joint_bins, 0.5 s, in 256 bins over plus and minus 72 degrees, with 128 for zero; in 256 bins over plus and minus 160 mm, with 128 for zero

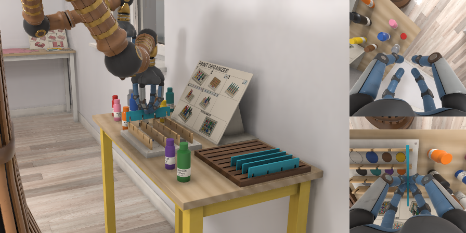R joints -16 30 -49 78 23 -98 16, 503 229 925, 0 0 -100, 65 76 0, 7, tips 0 -14 178, 13 1 178, 1 13 177, -12 -1 177. L joints 91 46 -77 105 48 -116 -3, 486 596 1082, -11 -2 -99, -99 6 11, 37, tips 0 28 179, 28 0 179, 0 -28 179, -28 0 179. Torso joints 582. Base. Camera 20 -1302 1351, 35 90 -27, 93 -36 0

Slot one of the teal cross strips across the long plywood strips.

127 128 129 122 129 132 127 0 128 128 128 128 128 128 128 128 128 128 128 128 128 128 128 128 128 128 128 48 128 128 128 128 128 128 128 128 128 128 128 128 128 128 128 128
